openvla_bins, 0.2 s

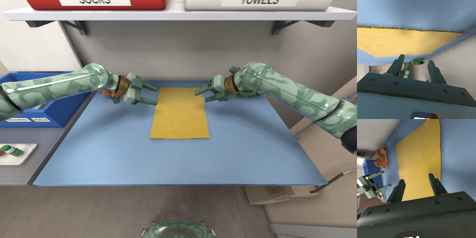R 108 -100 532, -64 17 75, 76 32 57, 61. L -108 -102 530, 75 17 64, -10 -93 36, 61. Base. Head 0 50. Camera 1229, 0 -64 -77

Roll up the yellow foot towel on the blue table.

125 146 116 67 128 187 148 132 146 116 115 140 121 148 128 128 128 128 128
